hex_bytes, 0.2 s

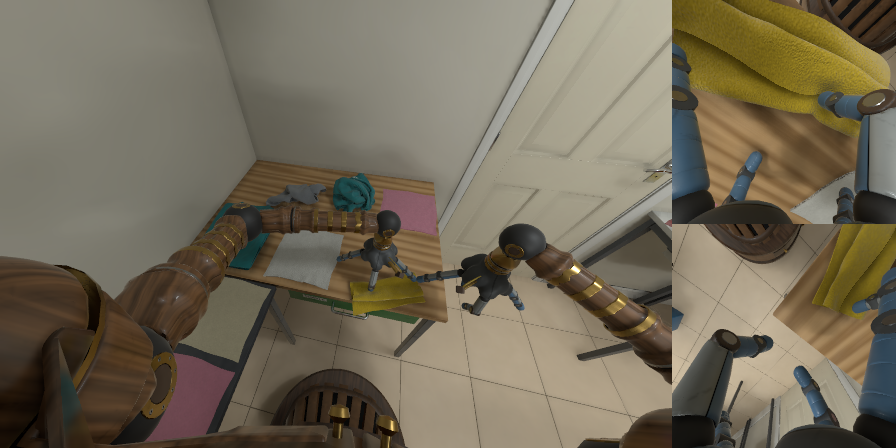R 411 687 296, 0 100 0, 30 0 95, 51, tips 0 -35 179, 146 0 157, 0 35 178, -146 0 158. L 151 791 438, 0 100 -1, -30 -1 -95, 120, tips 0 75 177, 146 0 157, 0 -64 179, -146 0 157. Base. Head 11 49. Camera 1593, 0 76 65, 100 0 0

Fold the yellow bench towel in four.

800800800800800800BD68008008008008008008008008008008008007F2821801800800800577800800800800800800800800800800800800800800800800800
